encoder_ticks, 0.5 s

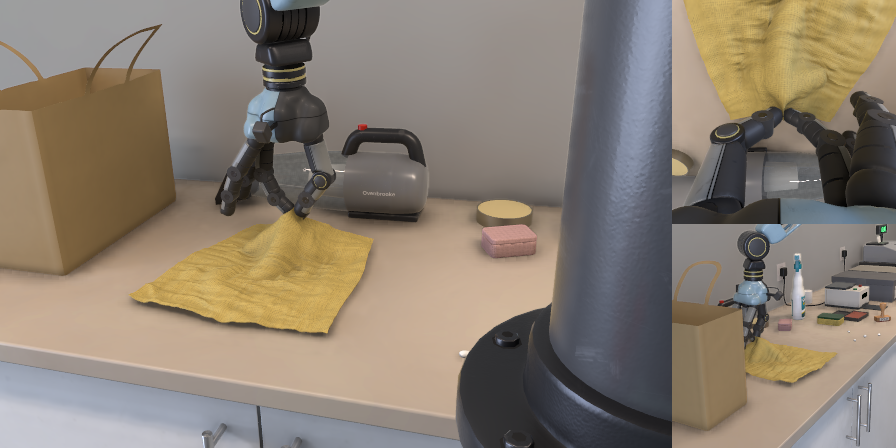R joints -48 68 11 58 -15 53 -36, 604 704 75, 5 1 -100, -12 99 1, 0, tips 0 -14 176, 30 95 176, 0 8 179, -30 101 174. Torso joints 691. Camera -197 212 424, 82 43 -38, 46 -89 -3
1503,2819,2170,2707,1882,2654,1633,0,0,-14,176,30,95,176,0,8,179,-30,101,174,691

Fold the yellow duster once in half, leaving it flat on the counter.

1371,2700,2057,2956,1808,2455,1816,0,0,3,169,30,95,176,0,-15,167,-30,96,176,691
